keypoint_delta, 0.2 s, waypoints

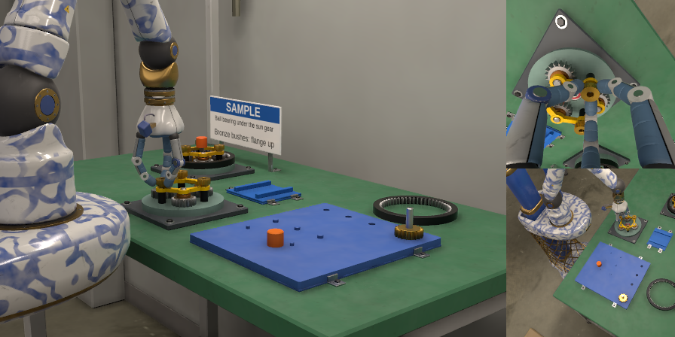R -181 328 1368, -1 100 1, -75 -1 66, 20, tips 0 -18 146, 15 9 146, -15 10 146. Base. Camera 1223, 0 22 98, 100 0 0

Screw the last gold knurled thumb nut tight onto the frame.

R500499499468499503531500501t500517492i481488489m518488489 B500500500
